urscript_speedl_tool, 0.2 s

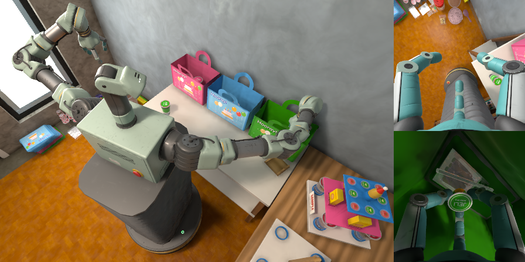R 503 943 625, 0 100 0, -86 0 51, 31, tips 0 -22 146, 20 12 146, -21 12 146. L -508 659 935, -6 95 30, 65 -19 74, 71, tips 0 44 146, 38 -22 147, -38 -22 146. Base. Camera 1033, 0 82 57, 100 0 0

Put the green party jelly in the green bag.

speedl(in_tool([0.002, 0.002, 0.036, 0.00, 0.00, 0.00]), a=5) # right
rq_move(206) # right
set_thumb([0.000, -0.007, 0.004]) # right
set_index([0.015, 0.004, 0.006]) # right
set_middle([-0.012, 0.013, 0.005]) # right
speedl(in_tool([0.000, 0.000, 0.000, 0.00, 0.00, 0.00]), a=5) # left
rq_move(127) # left
set_thumb([0.000, 0.000, 0.000]) # left
set_index([0.000, 0.000, 0.000]) # left
set_middle([0.000, 0.000, 0.000]) # left
set_base([0.000, 0.000, 0.00])
